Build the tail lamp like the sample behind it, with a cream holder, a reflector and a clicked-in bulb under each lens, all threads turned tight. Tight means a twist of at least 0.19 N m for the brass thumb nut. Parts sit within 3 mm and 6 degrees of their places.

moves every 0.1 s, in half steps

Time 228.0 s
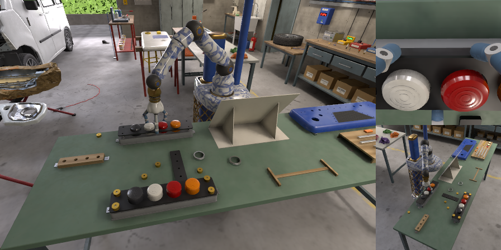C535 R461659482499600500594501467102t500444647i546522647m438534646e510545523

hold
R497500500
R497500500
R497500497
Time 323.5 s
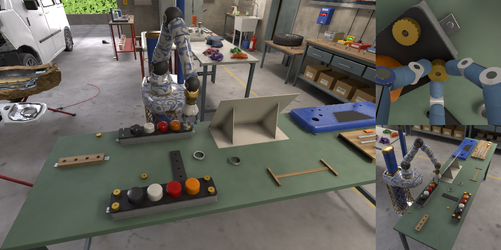C535 R505659478494600501553504415018t500483646i515509646m485507647e485531519

R504498504494610500500
R506498503493612501500
R506498503493612501500i490493495m517495491
R507498501493610501500
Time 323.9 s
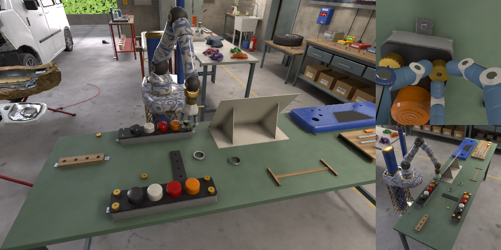C535 R505660479494600501474500403018t500484646i515510646m484508647e490531523

R506498500494610500500
R506498500494610500500
R506498500493612501500
R506498500493610501500i489492494m517492491
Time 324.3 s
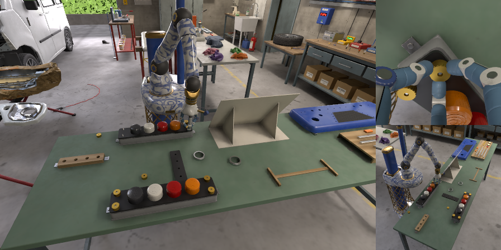C535 R505660479494600502412495453018t500485645i516510647m485510647e496532526

R504498499492610500500t500508496m517491490
R503498500493604501500
R503498500496566501500i486493493m515488490
R501498499497526500500i485495493m513488491
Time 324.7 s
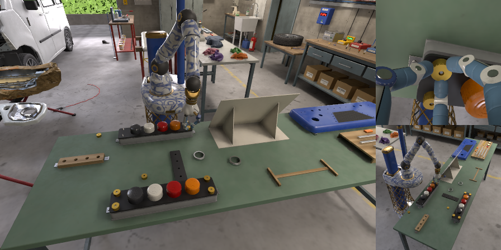C535 R505660479494600501401494511018t500485645i519508647m488511646e501534529

hold
R500500500500498500500i483497493m511487492
hold
hold
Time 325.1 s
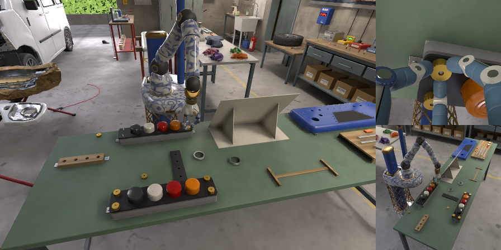C535 R505660479494600501401494511018t500485645i518509647m488510646e501534529

hold
Ri482498493m511487492
Rt500506497i488497495m509491494
R500494497t500502499i495499498m503497498
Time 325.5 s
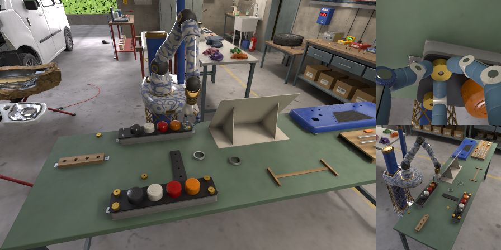C535 R505660479494600501401494510018t500485645i518509647m487510646e501534529

R499490496500494500500t500499500i501500500m500501500
R499490496503458500500t500499500m499501500
R499494496506420500500t500499500i502501500
R499498499506400500500t500498500i503502500m499501499
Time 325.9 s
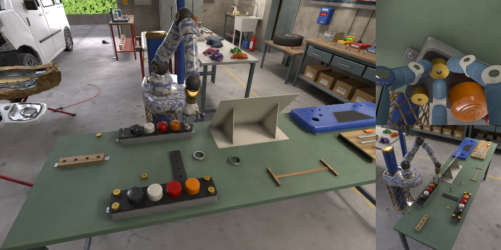C535 R505658478494600501404494472022t500483646i520510647m485511647e499533528

R500500500507394499500t500497500m499502499
R500500500507394499500t500498500i501500500
R500500500507396499500m497501500
R499500501506394500500t500499500i499500500
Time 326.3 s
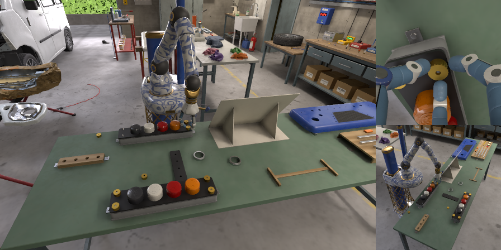C535 R505658478494600501452498412027t500480646i521510647m483513646e493531525

R500500500506394500500t500498501
R500500500506396500500i499501500m498499501
R499500499508396500500t500498501
R500500500508394500500t500499500m499499500
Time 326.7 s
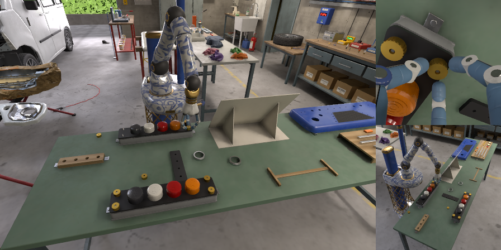C535 R505658478494600501527503404029t500478647i520511647m480512647e487530522

R500500500507396499500i499500500
R500500500506396500500
R499500501506394500500
R500504500507394499500
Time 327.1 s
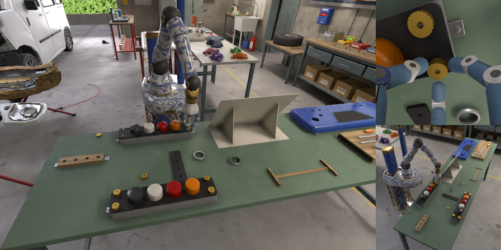C535 R505658478494600501587506451028t500478646i519511647m481511647e482530519

R499506499507402499500t500503500i497498500m502499500
R499506499504438501500t500505500i495497500m504497500
R500506500i495497500
Rt500499500i499500500m504497500
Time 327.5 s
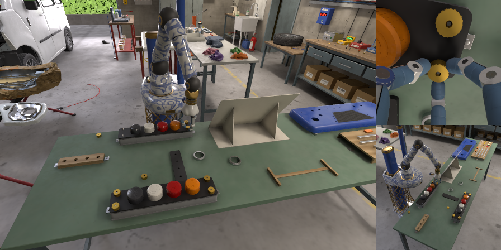C535 R505660478494600501599507486022t500480647i516509647m484509647e480531516

Rm505498500
R500500500t500502500i497499499m501500500
Rt500512496i486492493m510494494
Rt500514494i482490491m515492491
R500500500499510499500t500515493i481489489m518490489
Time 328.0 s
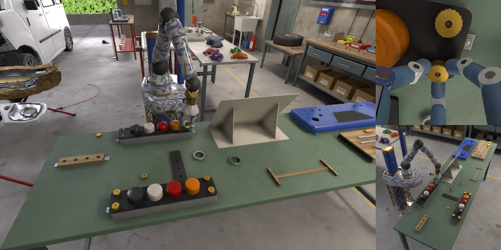C535 R505660478494600501599506485018t500482647i515508647m486508646e480531516

R500500500499518499500t500517491i478488486m521488486
R500498500500522500500t500518490i477488485m522487485
R501498499500524500500t500518491
R500498500497524500500t500518490i474489484m522486484
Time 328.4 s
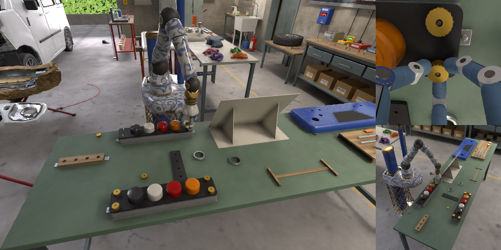C535 R505660478494600501595506469017t500482646i516506646m487509646e481531516

R501498501497524500500t500521488i471488481m524484482
R501498501499524501500t500523487i468488478m526481480
R500498500500524500500t500524486i466488477m527480478
R500498500499524499500i466489477m526479478
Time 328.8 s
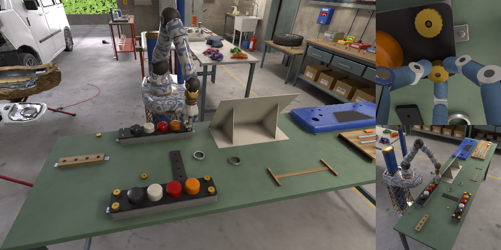C535 R505660478494600501588506453017t500483646i516505646m489511645e482531517

R500498500497524500500i465490477m525478478
R503498500499518501500
R503498500500512500500
R500498500500510500500i465491477m524477478
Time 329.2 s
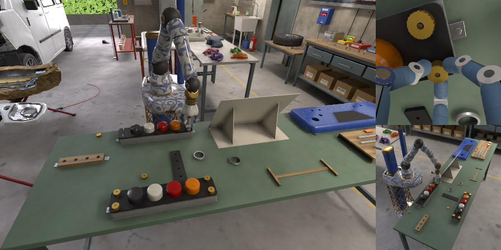C535 R505660478494600502582506443017t500483646i516505646m489511645e483531517

R500498500497508500500
R500498500499508501500i464492476m524476478
R500498500500510500500
R500498500500510500500
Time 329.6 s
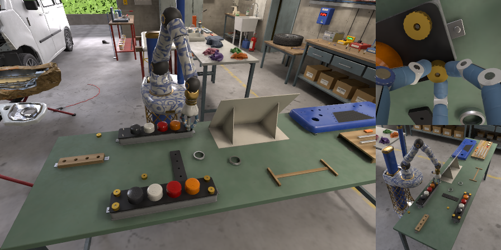C535 R505660478494600501578506438016t500483646i511511645m489510645e483531518

R501498501499508499500i468488478m523475478
R501498501500508500500i471485479
R500498500500510500500
R500498500499510501500
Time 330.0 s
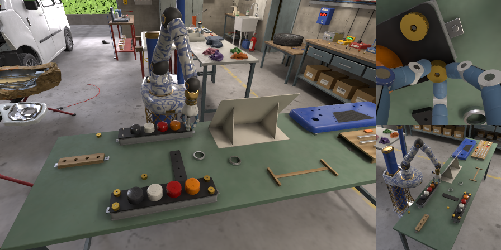C535 R505660478494600501575505434016t500482646i511511645m488510645e483531518

R500498500499510501500
R500498500500510500500
R500498500499510499500i472484479m523475478
R501498501499510499500
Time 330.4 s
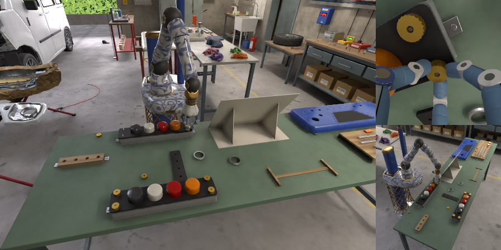C535 R505660478494600501571505430016t500482646i511510645m488510645e484531518

R501498501500510500500i473485480
R501498501500508500500
R500500500500500500500
Rm522474478
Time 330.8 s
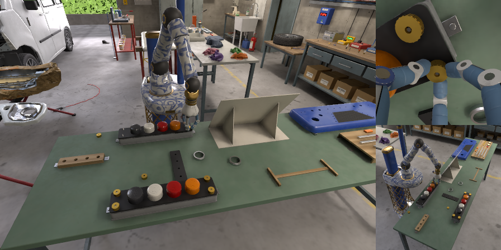C535 R505660478494600501570505429016t500482646i512510645m489509645e484531518

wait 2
Rt500526485i474485481
Rt500525486i475486483m522476479
R501494501t500512494i487493493m512489492
R501486501t500499500i499500500m500499500
R500484503i500501500m499500500
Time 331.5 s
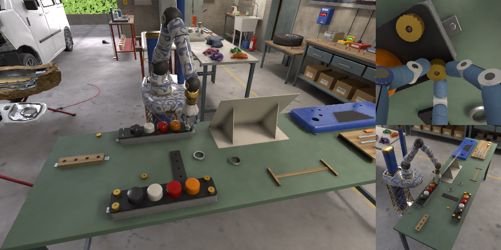C535 R505659478494600502570505428019t500480647i513511646m487510646e484531518

Rt500499499i501501499m499500499
Rt500498499i502500499m499500499
Rt500498500i503501500m498501500
Rm498501500
Ri503501501m496501501
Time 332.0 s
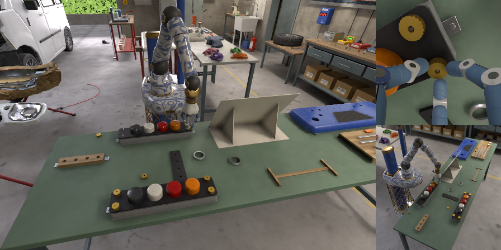C535 R505658478494600501569505428023t500478646i515512646m486511646e483530519

Ri504500501m496500501
R499490499m496500501
R499474499t500499500i503500500
R487460498500498500500t500494500i506502500m494503500
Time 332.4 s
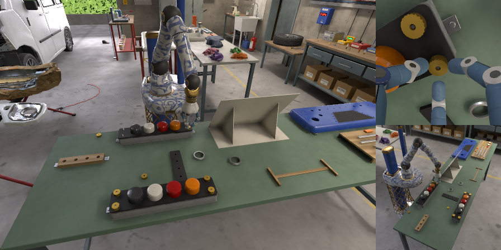C535 R505656478494600501569505428027t500478646i518512646m482511647e482529521

R467450501500496500500t500494501
R438460500500494500500
R411480498501492499500
R397496498501490499500
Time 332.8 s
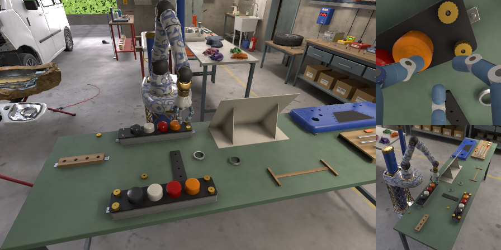C535 R493648478495600501572504431038t500472647i523513646m477514646e474524527

R391500498500488500500
R393500499500488500500
R393500499500488500500
R393500496500490500500
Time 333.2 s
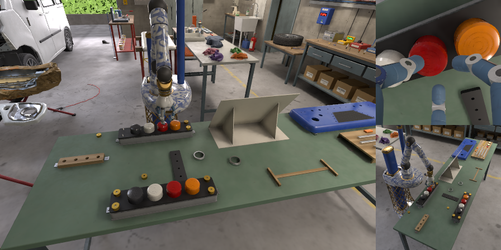C535 R470648478497600501578503438038t500472647i523513646m476514646e465523529

R394500498500490500500
R393498499500488500500
R393498499501488501500
R391500498501488501500
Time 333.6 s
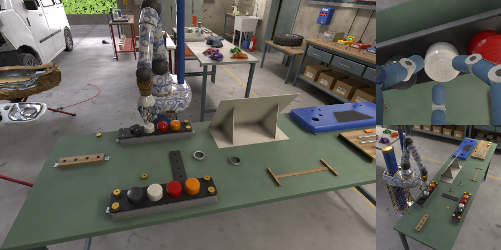C535 R448648477498600501583502444038t500472647i524513646m476514646e457523529

R393500496500488500500
R393500499500488500500
R393500499499490501500
R394500498499490501500
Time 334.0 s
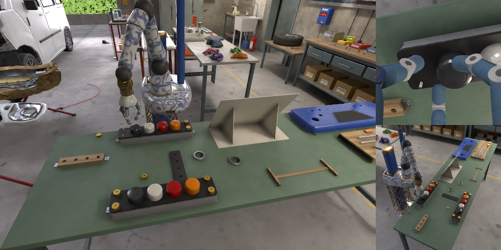C535 R425648477499600500587501452038t500472647i524513646m476514646e449524526

R394500498500488500500
R393498499500488500500
R391498498500488500500
R397500498500488500500
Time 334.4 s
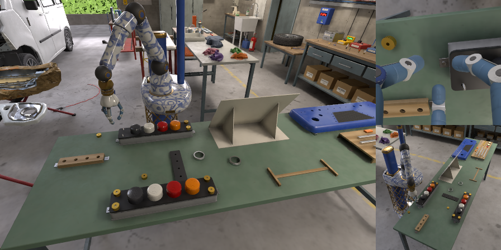C535 R402648477500600500591500459038t500472647i524513646m476514646e438528523

R402500498500486500500
R409512499500488500500
R421532499
R443542500500498503500
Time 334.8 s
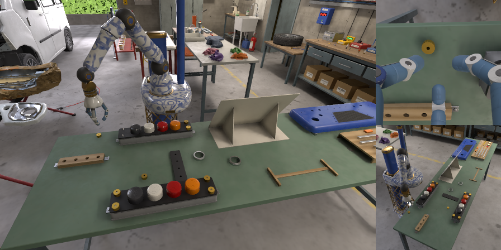C535 R383651476501600500594499467038t500472647i524513646m476514646e426535519

R472540500
R492528500
hold
hold
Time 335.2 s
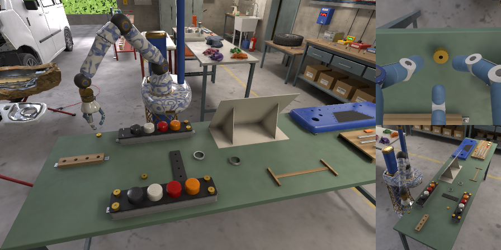C535 R379657476500600500594500467038t500472647i524513646m476514646e422538516

hold
R503512497
R506526494
R507538493
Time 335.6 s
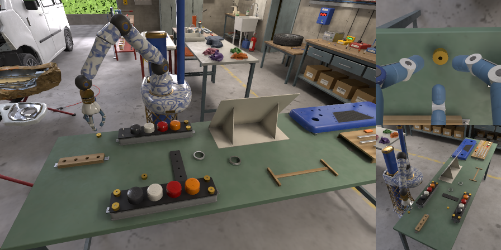C535 R380660476500600500594500467038t500472647i524513646m476514646e422540515

R507544493
R506544494
R503538494
R501530499
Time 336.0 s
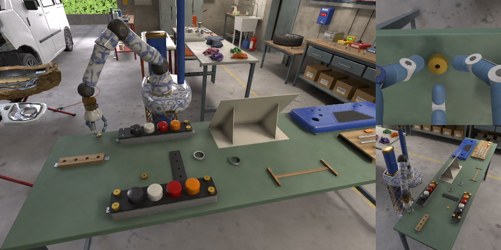C535 R381669474500600500594500467038t500472647i524513646m476514646e419544511

R500524500
R500514500
hold
hold
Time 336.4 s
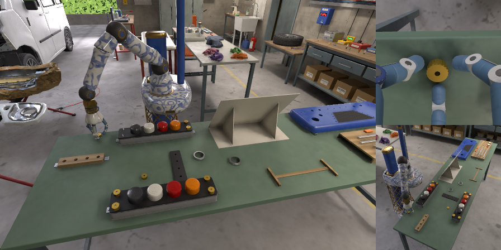C535 R381672474500600500594500467038t500472647i524513646m476514646e418546510

hold
Rt500506500i496498500m504497500
hold
Rt500506500i496498500
Rt500506500i496498500m504498500
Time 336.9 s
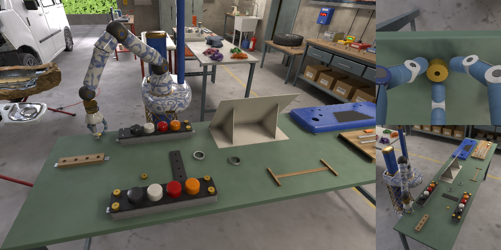C535 R381672474500600500594500467029t500478647i520512646m480512646e418546510

Rt500506500i496498500m504498500
Rt500506499i496497500m504498500
Rt500506499i496497500m504498500
Rt500501500i500499500m504497500
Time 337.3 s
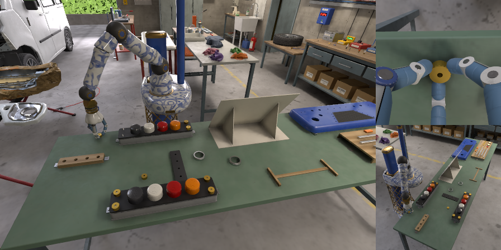C535 R381672474500600500594500467021t500484647i517510647m483510647e418546510

Rt500503498i496497498m503498498
Rt500507497i491495496m507496496
Rt500510495i487493493m510494494
Ri488493494
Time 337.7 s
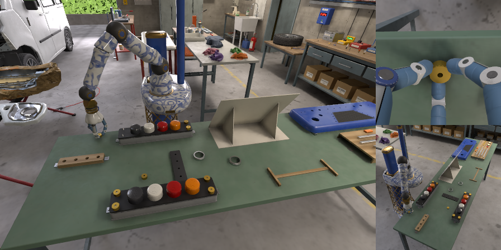C535 R381672474500600500594500467019t500485647i516510647m485509646e418546510

hold
hold
R500482500
R500462500
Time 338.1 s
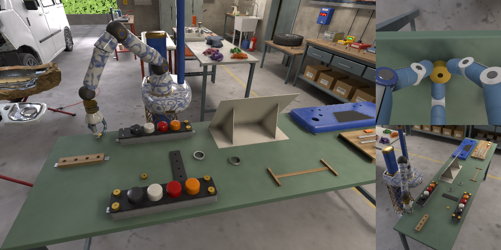C535 R381671474500600500594500467018t500485646i516510647m485509646e418545511

R506436500e528466520
R514416500e541454527
R533410499500496500500e549450533
R551420498501492499500
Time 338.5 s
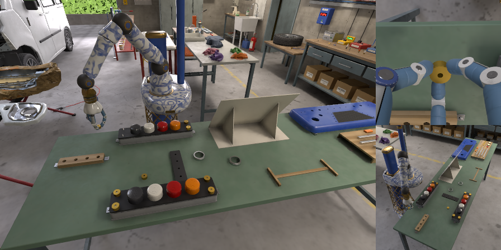C535 R384655474499600499595501468018t500485646i516510647m485509646e426536516

R548446498501482499500
R537472497501470499500
R531488497501464499500
R534492497501464499500
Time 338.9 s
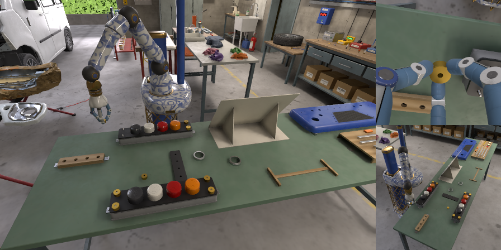C535 R393647474500600500599500486018t500485646i516510647m485509646e432531521

R537492497500462500500
R537494497499462499500
R542498497500464497500
R547500496501464499500i489492494m510496495
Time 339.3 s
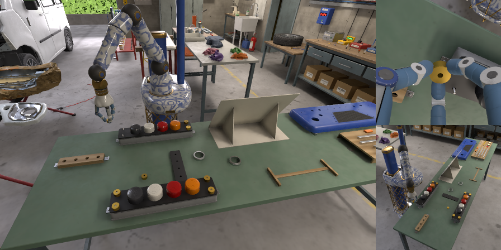C535 R401646473500600500599500513018t500485646i516510647m485509646e435529523

R551500498500464500500
R554498498500464500500
R554498498500464500500
R551500498500464500500
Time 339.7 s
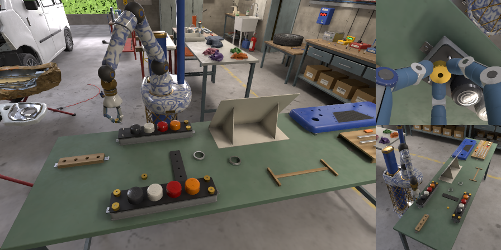C535 R412646473500600500592500539018t500485646i517509647m485509646e439527525

R542500497500464500500
R531502497501468499500
R525512497500482497500
R521520499
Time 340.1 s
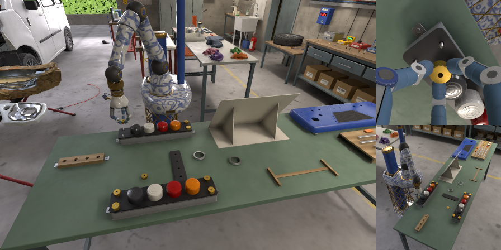C535 R419647472500600500581500558018t500485646i517509647m485509646e440526525

R514516500500500500500
hold
hold
hold
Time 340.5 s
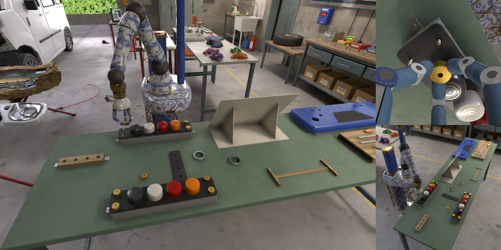C535 R421649472500600500581500558018t500485646i517509647m485509646e440527524

R486504503
R473512507
R472518508
R479522507
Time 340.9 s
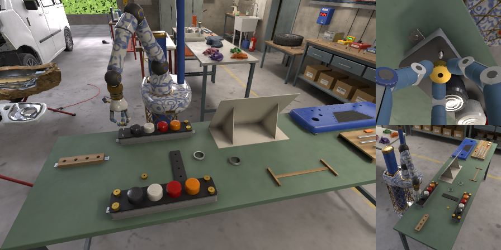C535 R417652473501600500581499558018t500485646i517509647m485509646e438528523

R490522504
R496522501
R499514501
Rm509494496
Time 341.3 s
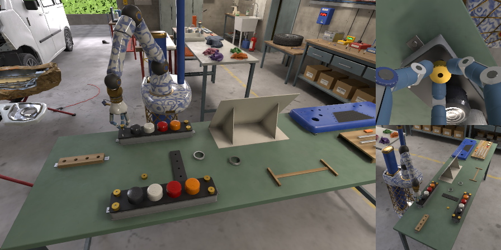C535 R416656474501600500581499558018t500485646i517509647m485509646e435530521

hold
hold
R500500500
R499504501
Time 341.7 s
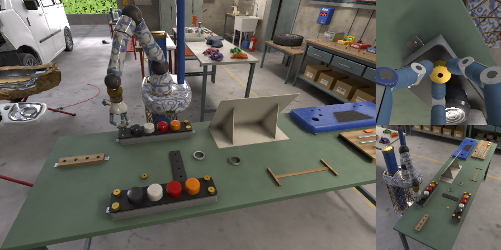C535 R416656474500600500581500558018t500485646i516509647m485509646e435530521

R497508503
R499510501
R500512500
R500498500
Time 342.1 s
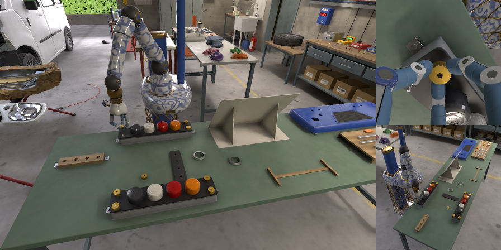C535 R415657474500600500581500558018t500484646i516509646m485508646e435531520

hold
hold
hold
hold
Ri488493494m510496496
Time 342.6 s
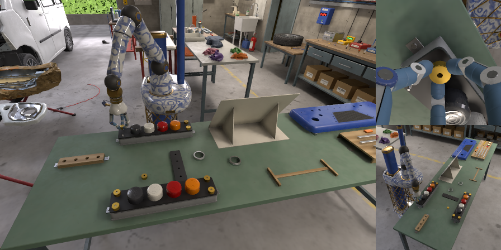C535 R415657474500600500581500558018t500484646i516509646m485508646e435530520

R500498500
R503488500
R506478500
R514474494
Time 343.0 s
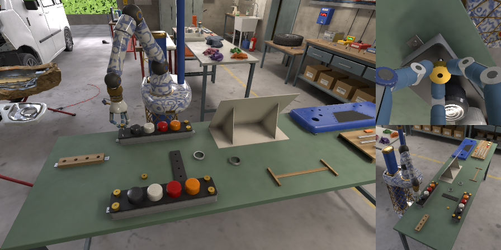C535 R416654474500600500581500558018t500485646i516510646m485508646e436529522

R524476487
R528480486
R524484490
R514490494
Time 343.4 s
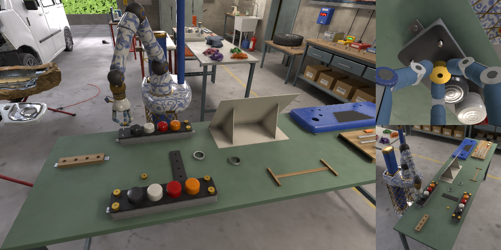C535 R421650471500600500581500558018t500485646i516510646m485508646e439528523

hold
hold
hold
R486504508t501508497i489492494m510497495
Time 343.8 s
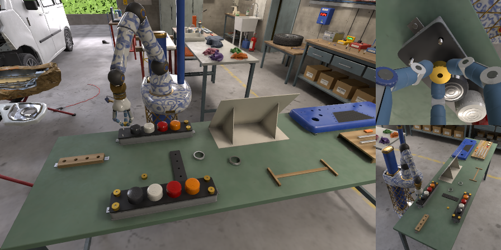C535 R421650471500600500581500558018t500485646i516510646m485508646e440527523

R473510513
R472514514
R477518511
R487522507
